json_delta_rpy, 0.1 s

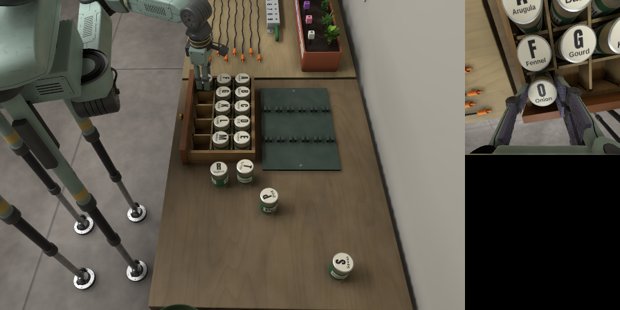R 540 142 76, 1 -1 -100, -40 -91 0, 46. Base. Camera 481 -780 930, 8 57 -82, 98 -19 -3

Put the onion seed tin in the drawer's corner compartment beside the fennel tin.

{"arm": {"grip": 0.52}}
